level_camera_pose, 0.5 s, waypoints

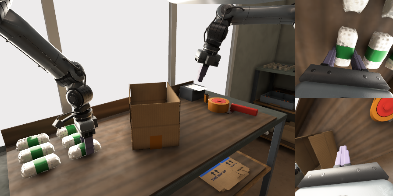R 233 238 874, -27 96 8, 96 26 9, 0. L -238 431 635, 0 100 0, -54 0 84, 47. Base. Camera 1325, -1 35 94, 100 3 0
R558559468473596508596526509000 L440608409500600500446500584047 B500500500

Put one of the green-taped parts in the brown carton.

L447583414500600500450500587041
